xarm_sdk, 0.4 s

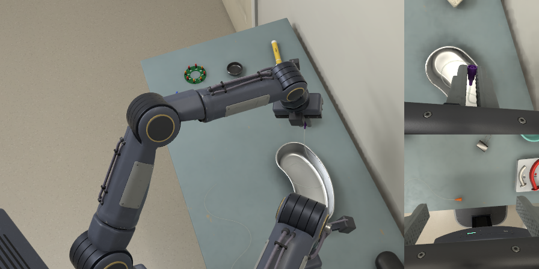R 445 38 306, 0 0 -100, 0 -100 0, 110. L 625 410 180, 27 6 -96, 86 -47 21, 10. Camera 253 -300 1419, 8 52 -85, 95 -29 -9
right.set_servo_cartesian([444.6, 37.5, 305.9, 179.9, 0.1, 0.1])
right.set_gripper_position(850)
left.set_servo_cartesian([625.4, 410.2, 180.1, 167.6, -10.2, 63.4])
left.set_gripper_position(81)

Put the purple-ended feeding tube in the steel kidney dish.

right.set_servo_cartesian([444.4, 37.5, 305.9, 180.0, 0.1, 0.1])
left.set_servo_cartesian([617.4, 384.6, 112.8, 172.1, -7.7, 57.6])
left.set_gripper_position(0)
